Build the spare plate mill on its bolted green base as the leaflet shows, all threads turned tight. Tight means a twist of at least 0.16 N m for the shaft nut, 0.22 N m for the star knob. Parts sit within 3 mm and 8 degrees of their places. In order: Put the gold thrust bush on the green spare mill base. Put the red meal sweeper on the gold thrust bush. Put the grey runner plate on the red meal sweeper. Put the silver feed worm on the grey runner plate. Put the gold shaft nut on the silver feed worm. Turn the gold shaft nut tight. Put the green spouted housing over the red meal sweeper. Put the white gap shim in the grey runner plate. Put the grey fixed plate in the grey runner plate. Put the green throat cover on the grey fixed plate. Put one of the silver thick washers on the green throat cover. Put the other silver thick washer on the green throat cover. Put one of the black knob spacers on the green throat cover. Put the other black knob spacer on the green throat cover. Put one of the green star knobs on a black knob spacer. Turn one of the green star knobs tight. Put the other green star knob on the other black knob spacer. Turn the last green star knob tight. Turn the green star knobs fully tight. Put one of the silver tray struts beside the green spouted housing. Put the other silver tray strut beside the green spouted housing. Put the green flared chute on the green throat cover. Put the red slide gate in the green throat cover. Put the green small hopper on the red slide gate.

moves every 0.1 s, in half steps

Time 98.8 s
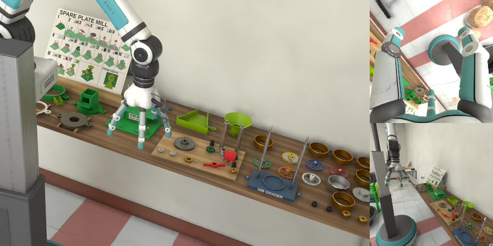C532 R491696544500600500402500518158t500410647i585472647m553573647r447573647l415472647e417570572

R499498502
B501496498
B503487494
B506473489
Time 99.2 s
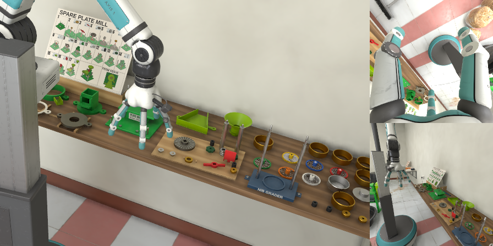C532 R493696543500600500402500519158t500410647i585472647m553573647r447573647l415472647e419570572

B509460484
B512449479
B513443475
B514439474
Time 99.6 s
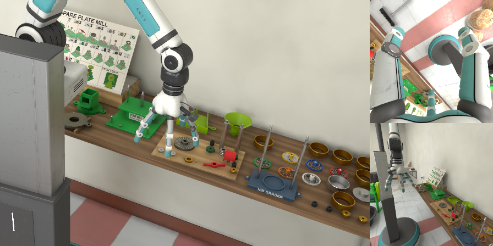C532 R515696537500600500403500526158t500410647i585472647m553573647r447573647l415472647e440570571

B514438474
B513441475
R499500502 B511447477
B510456481
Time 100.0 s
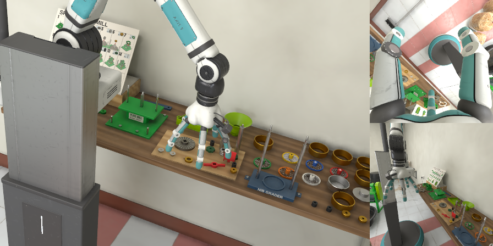C532 R537697528500600500405500533158t500410647i585472647m553573647r447573647l415472647e465570567

B508467486
B505481491
hold
hold
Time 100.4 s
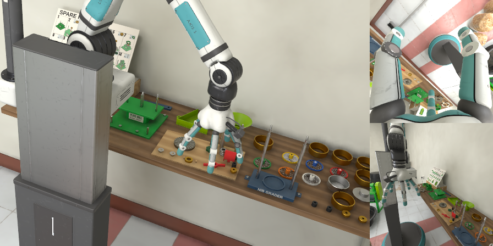C532 R543696525500600500406500535158t500410647i585472647m553573647r447573647l415472647e474570565

hold
hold
hold
hold
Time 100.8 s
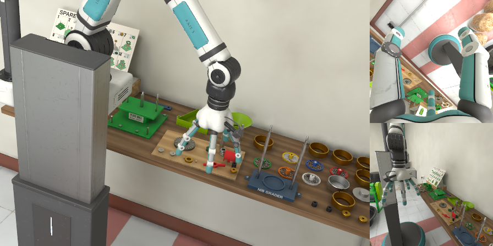C532 R543696525500600500406500535158t500410647i585472647m553573647r447573647l415472647e474570565

hold
hold
hold
R499502502
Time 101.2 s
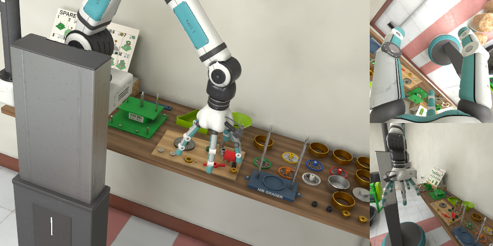C532 R543696525500600500406500535158t500410647i585472647m553573647r447573647l415472647e475570565

R499512502e500514500
R499526502e500528500
R499536502e499538502
R499544502e501542498
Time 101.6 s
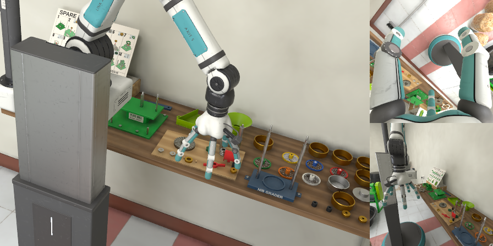C532 R543703525500600500406500535158t500410647i585472647m553573647r447573647l415472647e475575565

R500550503e505546497
R500550503e504544498
R499544502e501542498
R499538502e499540502
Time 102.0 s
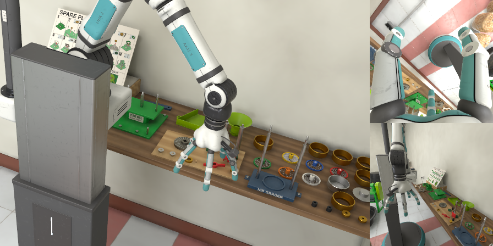C532 R543713525500600500406500535158t500410647i585472647m553573647r447573647l415472647e476584564

R499538502e499540502
R499540502e500542500
R497542503e500542500
R499538502e499542502
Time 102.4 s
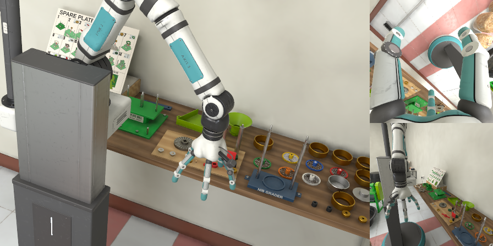C532 R543722525500600500406500535158t500410647i585472647m553573647r447573647l415472647e476593564

R499540502e500542500
R499540502e500542500
R499538502e499542502
R500540503e499542502
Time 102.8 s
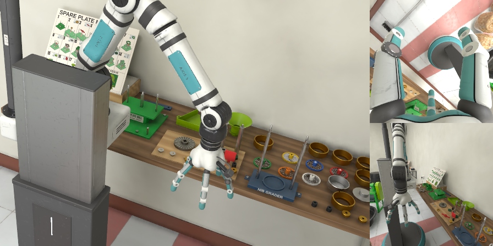C532 R543731525500600500406500535158t500410647i585472647m553573647r447573647l415472647e476602565

R499540502e500542500
R499540502e500542500
R499534502e496540502
R499526502e493536505
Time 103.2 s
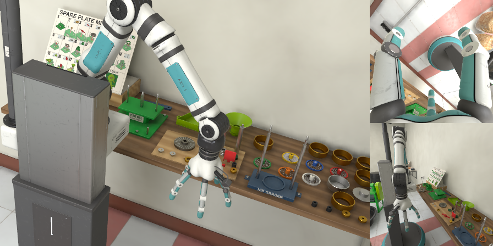C532 R543739525500600500406500535158t500410647i585472647m553573647r447573647l415472647e475611565

R499512502e495522503
hold
hold
hold
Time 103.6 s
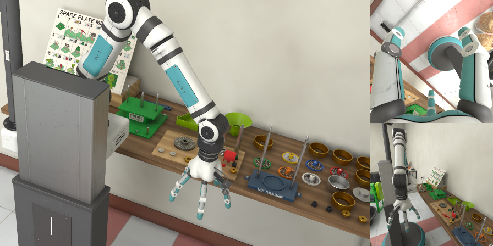C532 R543740525500600500406500535158t500410647i585472647m553573647r447573647l415472647e474614565

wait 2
Ri502499499l498499499
Ri510497495l490497495
Ri519494489l481494489
Ri518494489l482494489
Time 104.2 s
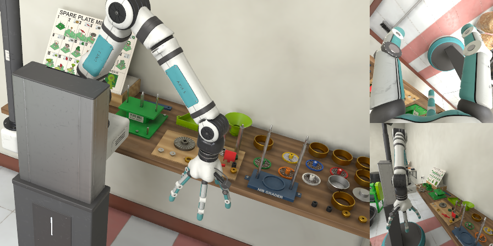C532 R543740525500600500406500535158t500410647i594469643m553573647r447573647l406469643e475614565

Ri516495489l484495489
Ri512496491l488496491
hold
hold
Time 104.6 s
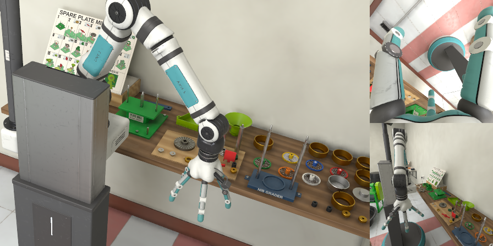C532 R543740525500600500406500535158t500410647i612464630m553573647r447573647l388464630e475614565

R499500504500498500500
R500504518500492500500t500504500m498497500r502497500
R498508533500486500500t500507500m496494500r504494500
R498510543500480500500t500510500m494492500r506492500
